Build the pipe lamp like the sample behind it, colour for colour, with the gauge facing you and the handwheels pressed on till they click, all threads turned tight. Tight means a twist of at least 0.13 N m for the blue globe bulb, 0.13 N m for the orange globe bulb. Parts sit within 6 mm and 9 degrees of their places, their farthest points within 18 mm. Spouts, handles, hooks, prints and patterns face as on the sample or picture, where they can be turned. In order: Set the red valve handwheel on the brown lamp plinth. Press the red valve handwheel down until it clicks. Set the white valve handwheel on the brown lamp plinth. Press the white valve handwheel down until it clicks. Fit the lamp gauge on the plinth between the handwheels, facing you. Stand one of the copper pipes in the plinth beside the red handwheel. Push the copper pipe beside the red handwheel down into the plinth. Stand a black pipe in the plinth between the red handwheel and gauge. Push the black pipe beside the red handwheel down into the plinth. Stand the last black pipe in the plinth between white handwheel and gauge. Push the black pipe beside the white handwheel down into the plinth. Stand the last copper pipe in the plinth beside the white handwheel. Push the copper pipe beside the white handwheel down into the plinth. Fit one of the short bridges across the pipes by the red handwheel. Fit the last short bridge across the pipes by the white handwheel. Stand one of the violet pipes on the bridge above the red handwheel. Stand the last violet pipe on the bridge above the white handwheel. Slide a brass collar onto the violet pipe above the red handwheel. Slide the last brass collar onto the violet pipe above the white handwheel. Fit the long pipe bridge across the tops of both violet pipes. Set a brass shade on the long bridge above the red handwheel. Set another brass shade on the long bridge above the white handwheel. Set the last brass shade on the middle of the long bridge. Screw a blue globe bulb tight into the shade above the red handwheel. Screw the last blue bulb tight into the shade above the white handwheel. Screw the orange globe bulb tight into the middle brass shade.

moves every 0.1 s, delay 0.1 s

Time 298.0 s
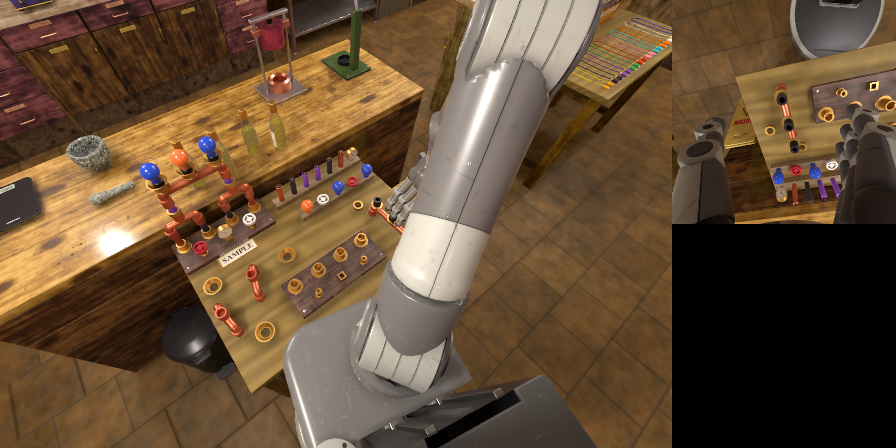C557 R564685390500600500408500462152t500408676i530590678m500590678r470590678e544538332 E477557

hold
E493500
E474499
E446498
E416497
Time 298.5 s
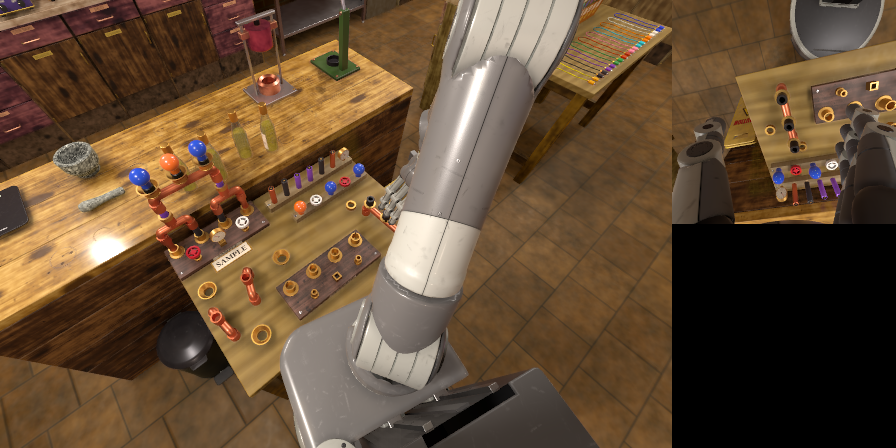C557 R549685396500600500412500453152t500408676i530590678m500590678r470590678e535538336 E472557

E388496
E366496
E350495
E342495
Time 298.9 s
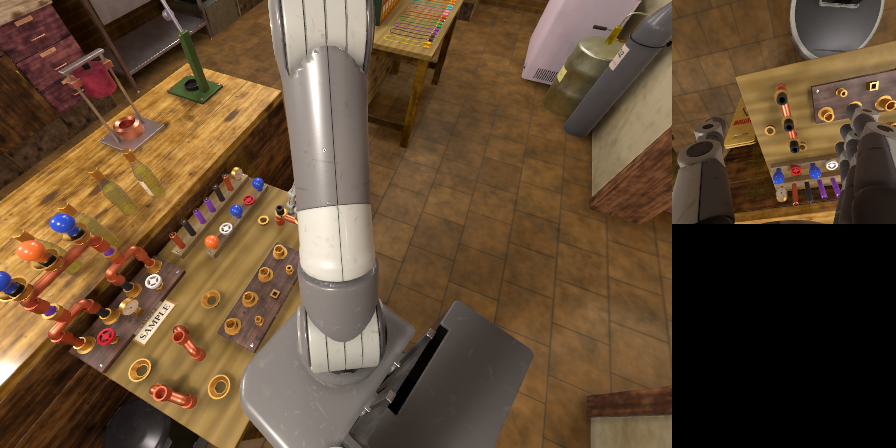C556 R472685401500600500442500419152t500408676i530590678m500590678r470590678e487538341 E445556

E343495
E351495
E368496
E391496
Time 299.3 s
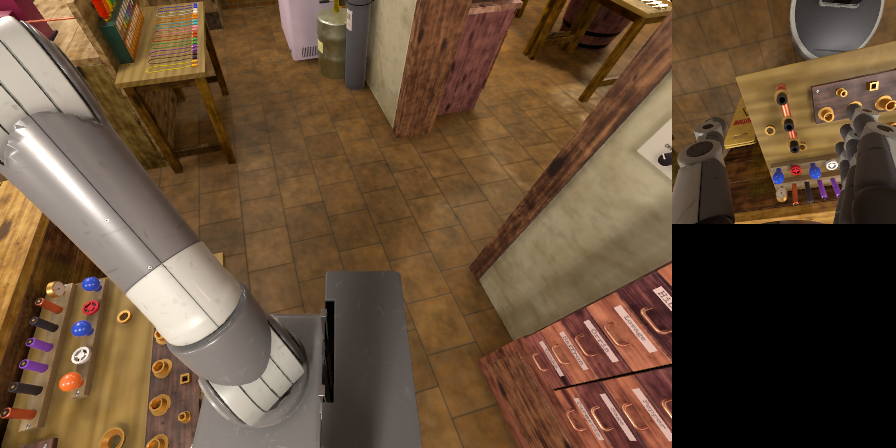C554 R374685347500600500506500400152t500408676i530590678m500590678r470590678e423539310 E406555

E420497
E452498
hold
hold
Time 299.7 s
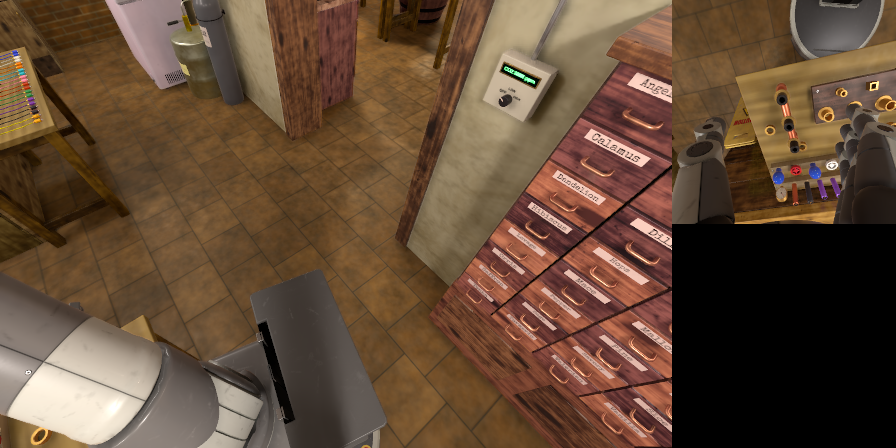C554 R344686297500600500540500408152t500408676i530590678m500590678r470590678e402539279 E386554

hold
hold
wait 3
B496500491
B488500475
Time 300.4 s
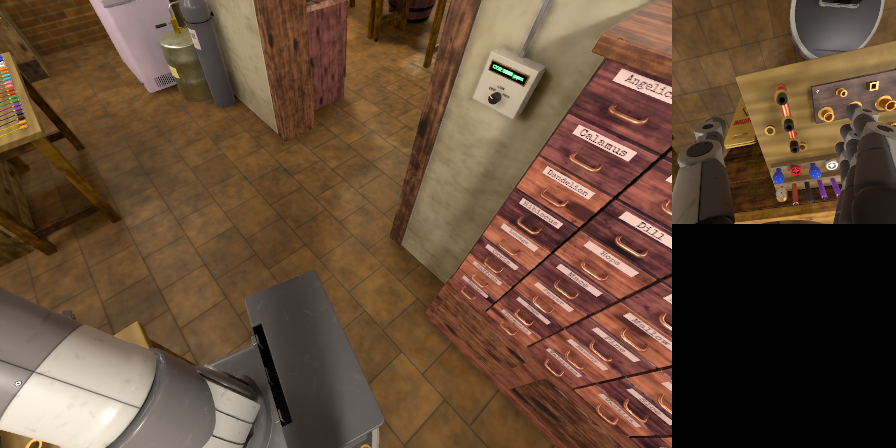C554 R343686296500600500541500409152t500408676i530590678m500590678r470590678e402539278 E385554

B481501458
R503499503 B475501446
B472502440
R500500500 B471502439
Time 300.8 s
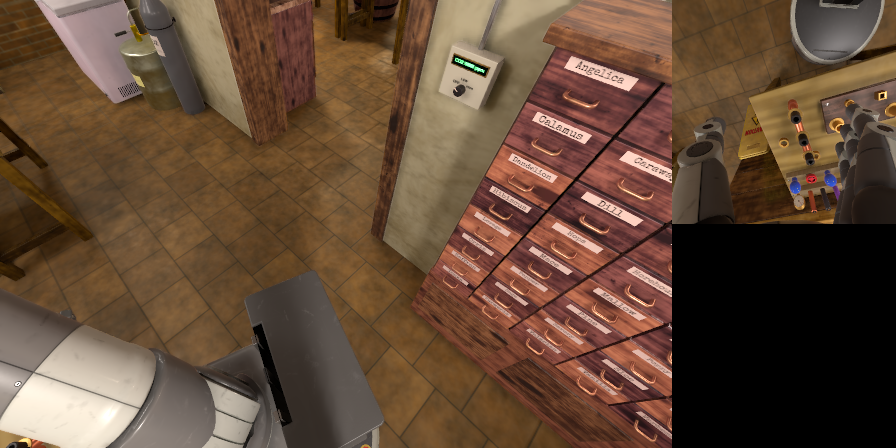C554 R344686296500600500541500409152t500408676i530590678m500590678r470590678e404539281 E385554

B474501446
B480501460
B488500474
R499500497 B496500490
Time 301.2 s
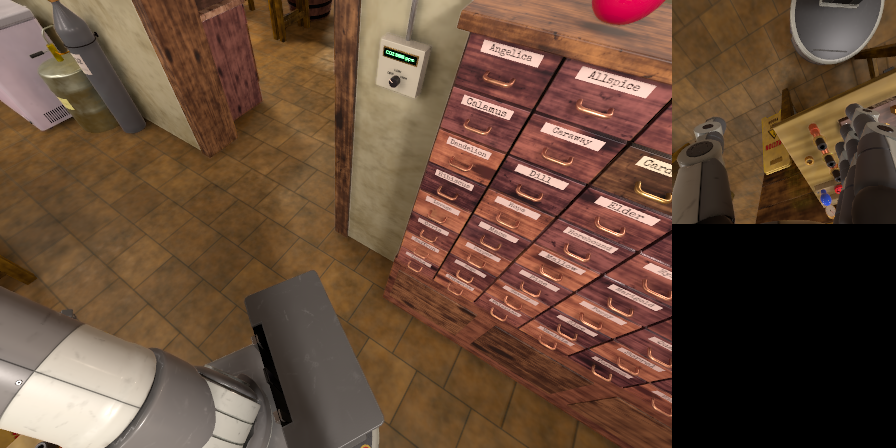C554 R343686296500600500541500409152t500408676i530590678m500590678r470590678e401539278 E385554

R499500497 B500500495
B501500490
B500500482
B500500474
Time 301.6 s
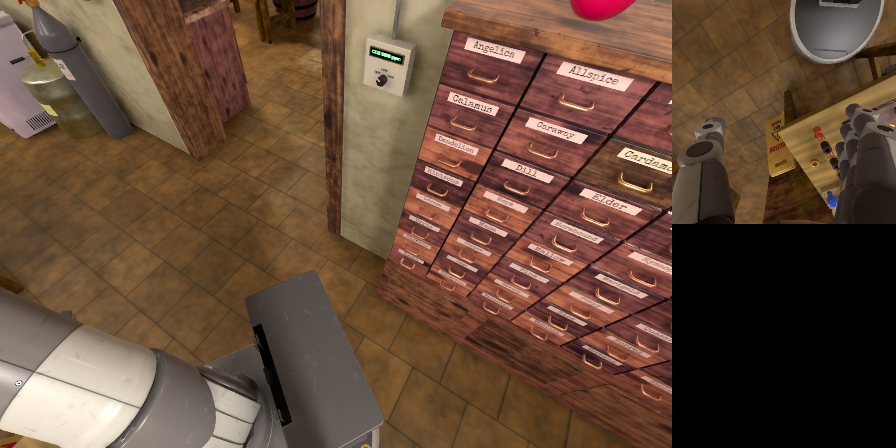C554 R344686296500600500541500409152t500408676i530590678m500590678r470590678e402539279 E385554

R500500501 B500500468
B500500462
R500500501 B500500456
B500500450
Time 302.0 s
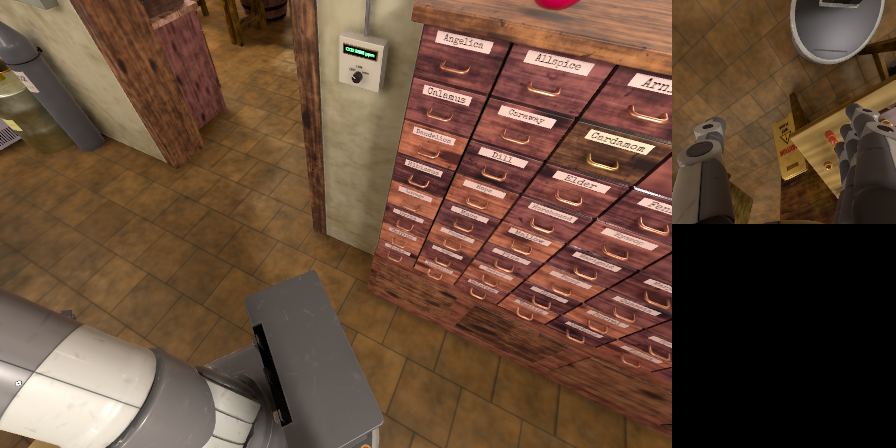C554 R344686296500600500541500409152t500408676i530590678m500590678r470590678e402539279 E385554

B500500445
B500500441
B500500436
B500500432
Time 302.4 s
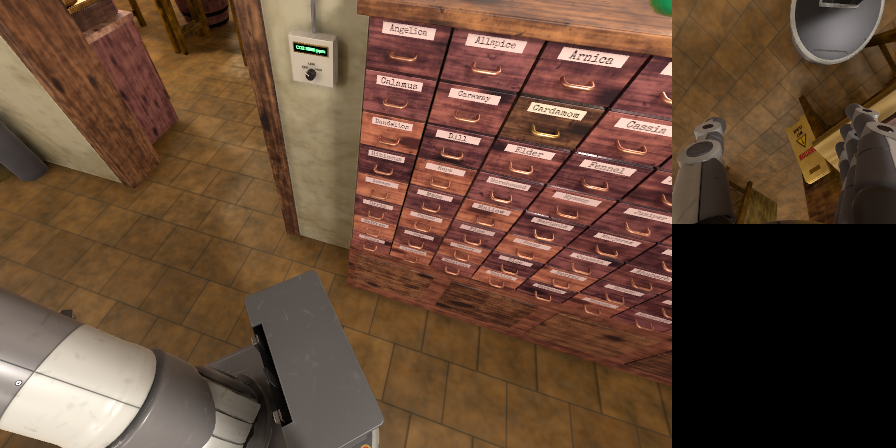C554 R344686296500600500541500409152t500408676i530590678m500590678r470590678e402539279 E385554

B500500428
B500500425
B500500423
B500500421
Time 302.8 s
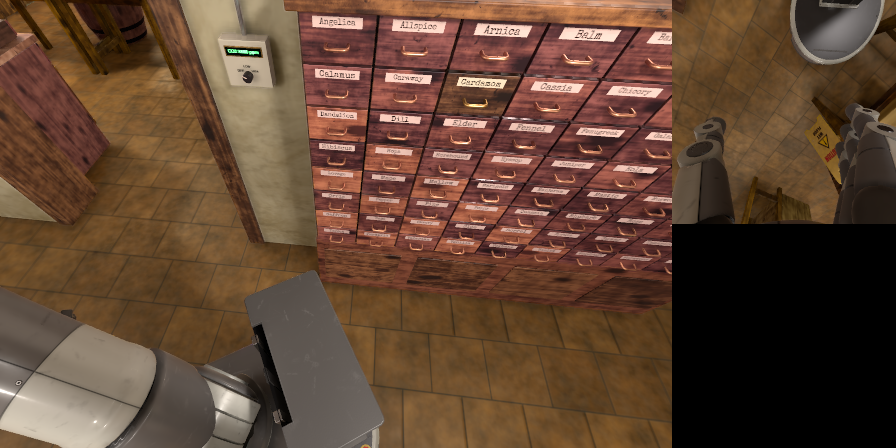C554 R344686296500600500541500409152t500408676i530590678m500590678r470590678e402539279 E385554

R500500501 B500500419
B500500418
B500500418
B500500419
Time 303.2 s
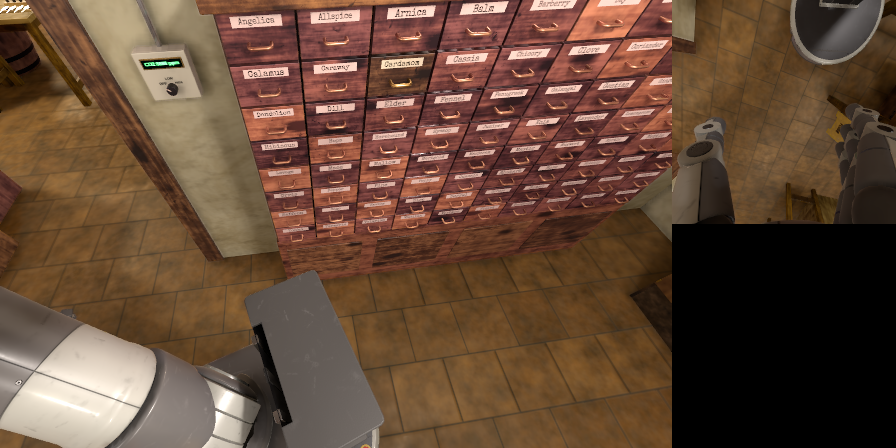C554 R344686297500600500541500409152t500408676i530590678m500590678r470590678e403539281 E385554

B500500420
B500500421
B500500423
B500500425
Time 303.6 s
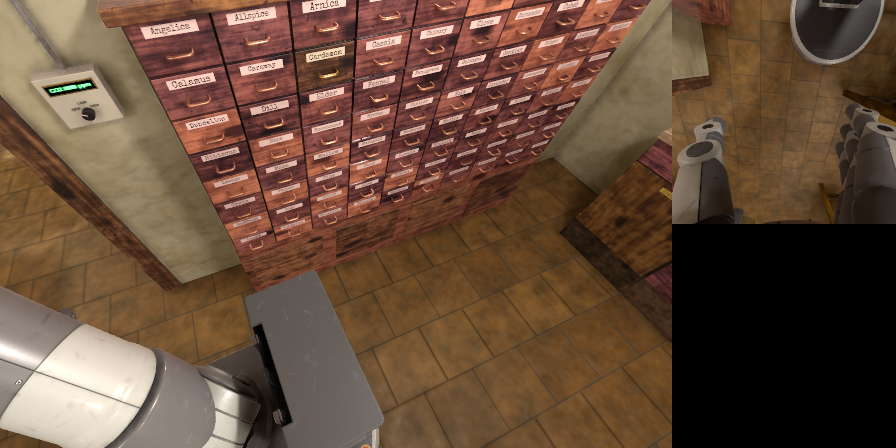C554 R344686297500600500541500409152t500408676i530590678m500590678r470590678e402539279 E385554

B500500429
B500500433
R500500499 B500500437
B500500442
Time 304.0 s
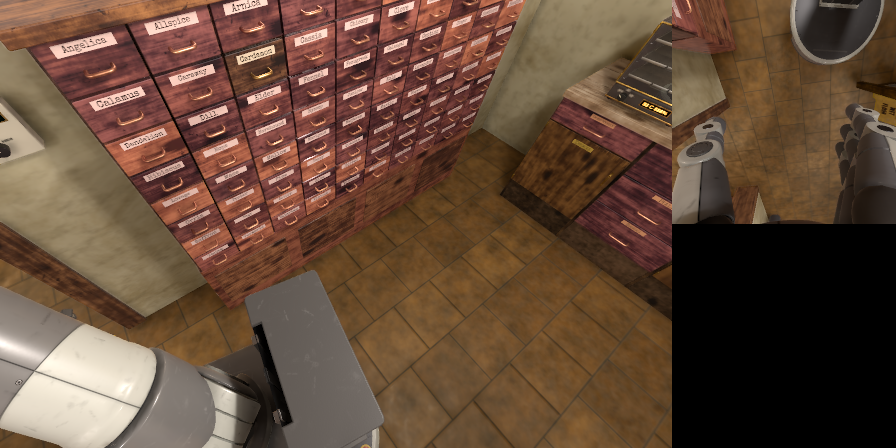C554 R344686297500600500541500409152t500408676i530590678m500590678r470590678e402539279 E385554

B500500447
B500500452
B500500458
B500500464
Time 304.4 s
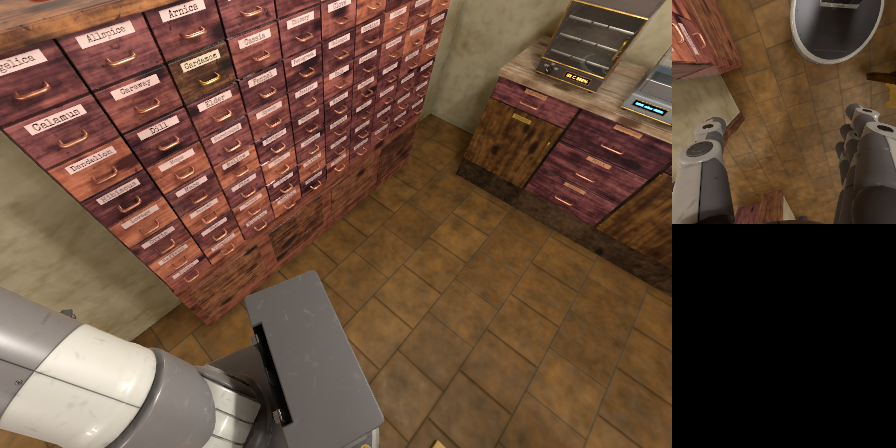C554 R343686296500600500541500409152t500408676i530590678m500590678r470590678e402539279 E385554

R500500499 B500500470
B500500477
B500500484
R500500499 B500500491
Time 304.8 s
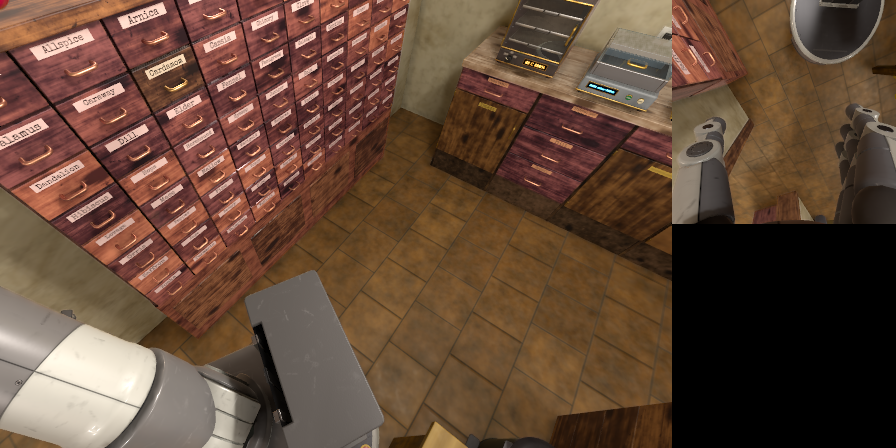C554 R343686296500600500541500409152t500408676i530590678m500590678r470590678e402539279 E385554

hold
B502500505
B504500512
B507500520
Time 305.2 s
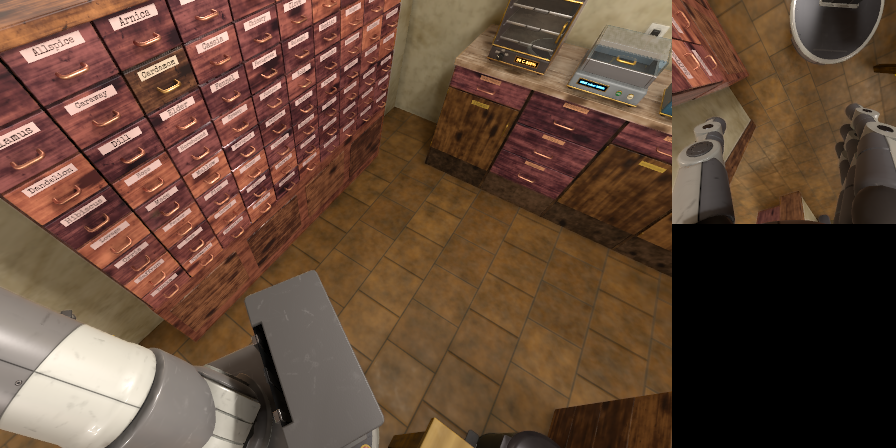C554 R343686296500600500541500409152t500408676i530590678m500590678r470590678e401539278 E385554

B509501527
R500499499 B511501534
R500499498 B514501540
R500500499 B516501546
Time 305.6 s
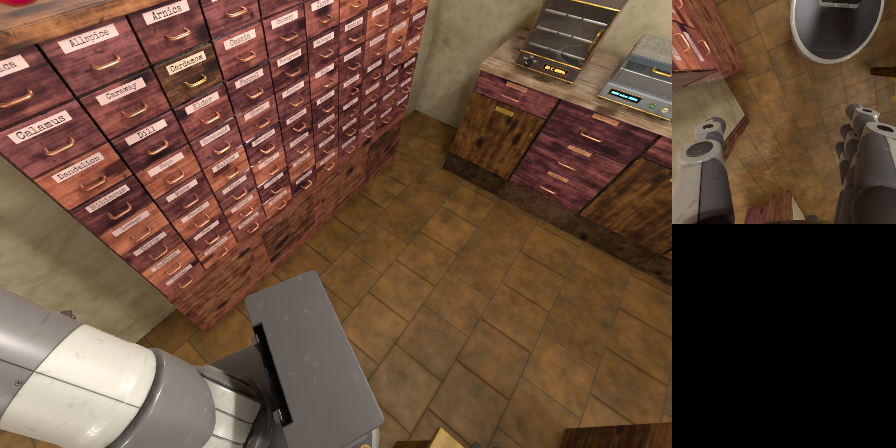C554 R343685296500600500541500409152t500408676i530590678m500590678r470590678e401539277 E385554

B518501551
B520501557
R500500499 B522502562
B523502566
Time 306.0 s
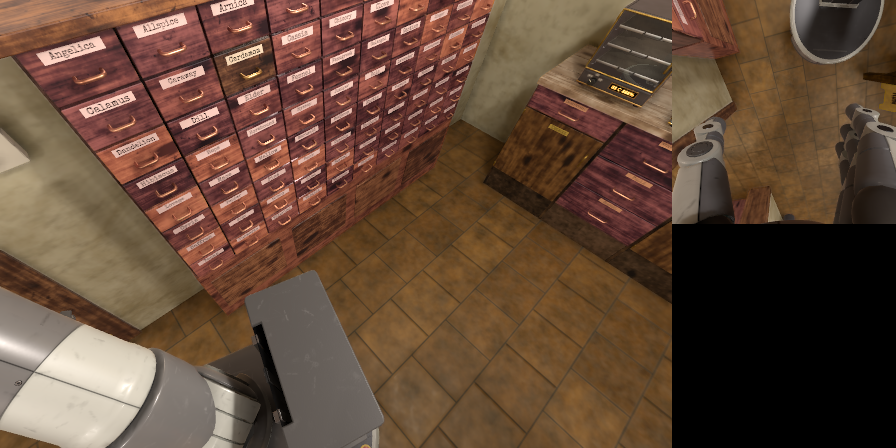C554 R343686296500600500541500409152t500408676i530590678m500590678r470590678e400539276 E385554

B524502568
B526502572
B527502576
B527502578
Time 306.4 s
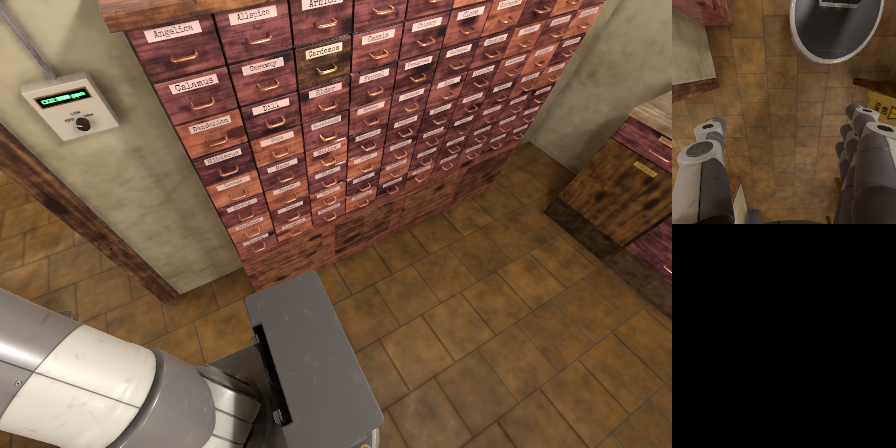C554 R343686295500600500541500409152t500408676i530590678m500590678r470590678e402539278 E385554

B527502580
B528503581
B528503581
B528503578
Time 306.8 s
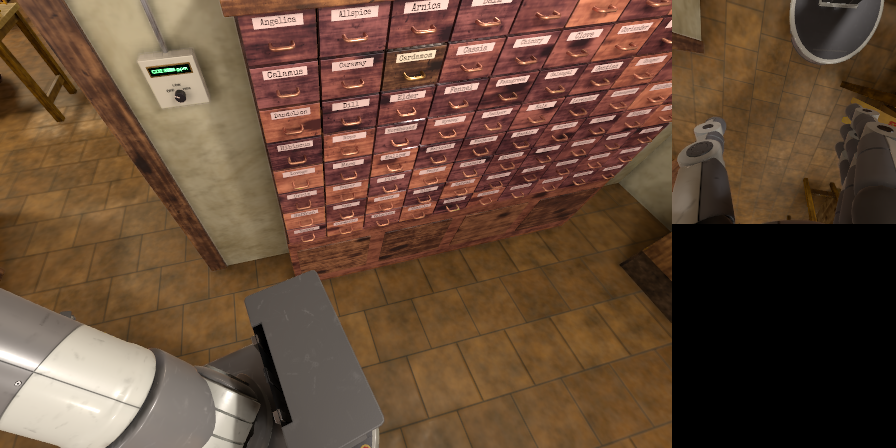C554 R343686295500600500541500409152t500408676i530590678m500590678r470590678e400539275 E385554

B527502577
B527502576
B526502574
B525502572
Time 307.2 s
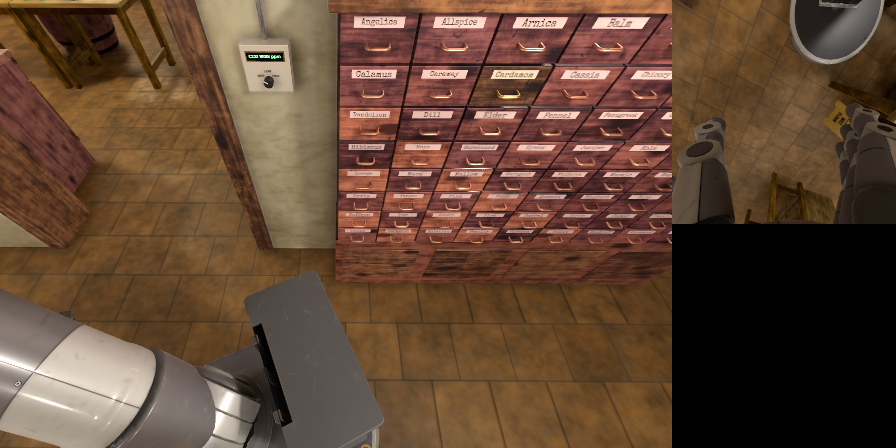C554 R343686296500600500541500409152t500408676i530590678m500590678r470590678e402539278 E385554

B523502568
B522502563
B520502558
B518502553
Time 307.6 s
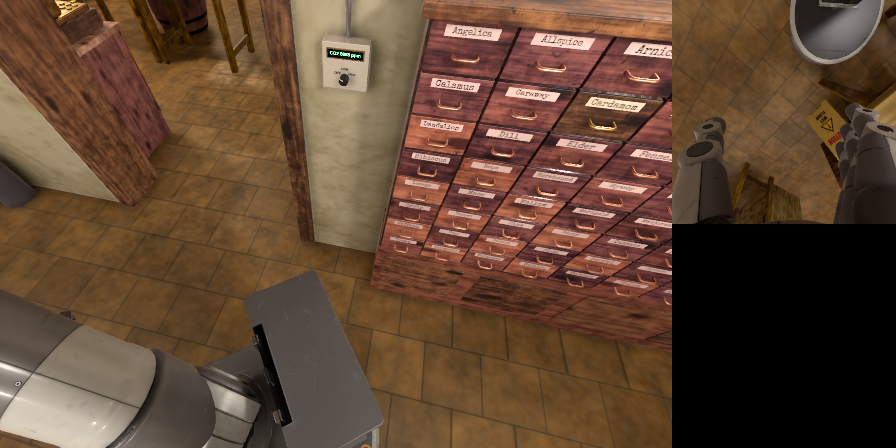C554 R343686296500600500541500409152t500408676i530590678m500590678r470590678e402539278 E385554

B516502548
R501499501 B514502542
B512502535
B510501528
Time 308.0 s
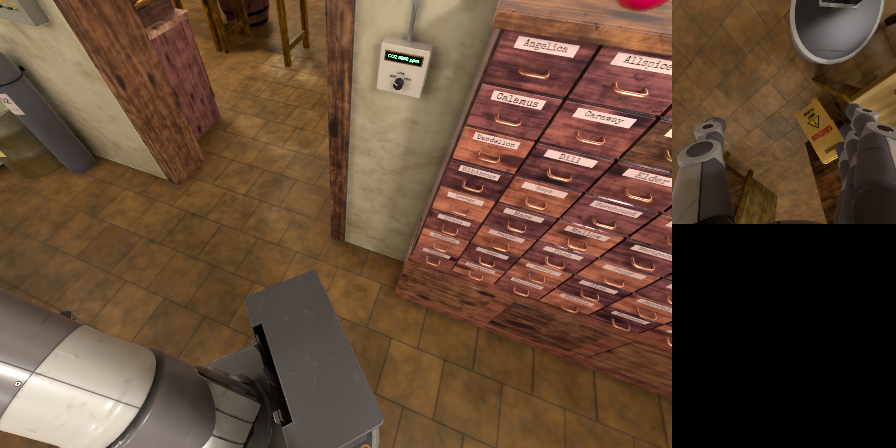C554 R343686296500600500541500409152t500408676i530590678m500590678r470590678e402539278 E385554

B507501522
B505501516
R501500501 B502501509
hold
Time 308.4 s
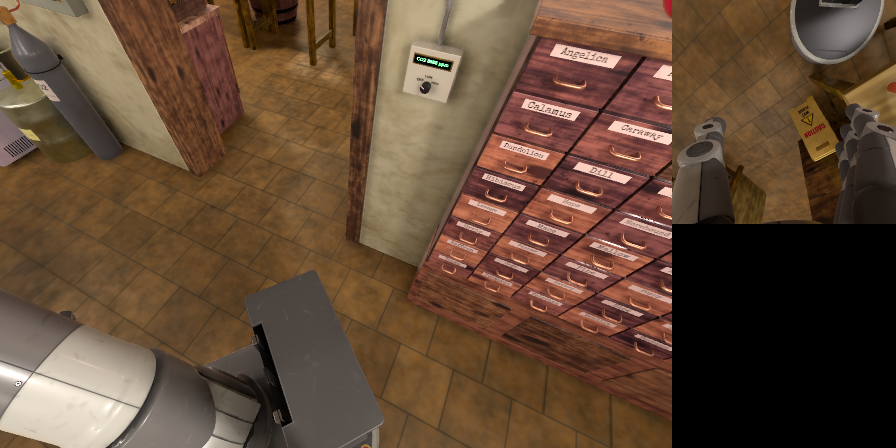C554 R343686296500600500541500409152t500408676i530590678m500590678r470590678e402539278 E385554

hold
hold
hold
hold
